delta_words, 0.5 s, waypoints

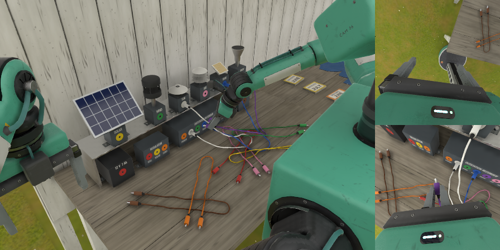R 65 652 935, -50 86 9, 18 0 98, 13. L -244 361 317, -1 100 0, 68 0 73, 110. Base. Camera 814, -3 57 82, 100 5 0

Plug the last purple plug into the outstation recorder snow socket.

R right 65 down 65 away 97 cw 29 tipleft 1 close 13 L away 1 tipaway 0 B500500500
